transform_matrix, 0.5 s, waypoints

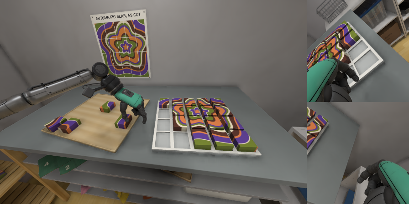R 450 -380 225, 0 1 -100, 100 0 0, 40, tips 15 9 124, 15 84 125, 6 44 74, -9 40 66, -21 39 60. L 488 224 89, 0 0 -100, -12 99 0, 38, tips 15 -10 124, 15 -83 125, 6 -44 74, -10 -40 66, -22 -39 59. Base. Head 18 21. Camera 178 29 392, 80 29 -53, 30 -95 -6
right matrix: 0.003 1.000 0.002 0.450 1.000 -0.003 0.007 -0.380 0.007 0.001 -1.000 0.225; gripper: 0.040; thumb: 0.015 0.009 0.124; index: 0.015 0.084 0.125; middle: 0.006 0.044 0.074; ring: -0.009 0.040 0.066; little: -0.021 0.039 0.060
left matrix: -0.993 -0.115 0.001 0.488 -0.115 0.993 -0.003 0.224 -0.001 -0.003 -1.000 0.089; gripper: 0.038; thumb: 0.015 -0.010 0.124; index: 0.015 -0.083 0.125; middle: 0.006 -0.044 0.074; ring: -0.010 -0.040 0.066; little: -0.022 -0.039 0.059
base: 0.000 0.000 0.000
head: 0.314 0.367

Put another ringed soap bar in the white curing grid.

right matrix: 0.003 1.000 0.002 0.450 1.000 -0.003 0.005 -0.380 0.005 0.002 -1.000 0.226; middle: 0.006 0.043 0.074; ring: -0.009 0.040 0.065
left matrix: -0.997 -0.074 -0.008 0.464 -0.074 0.997 -0.001 0.409 0.009 -0.001 -1.000 0.088; middle: 0.007 -0.044 0.074; ring: -0.010 -0.040 0.065; little: -0.021 -0.039 0.059
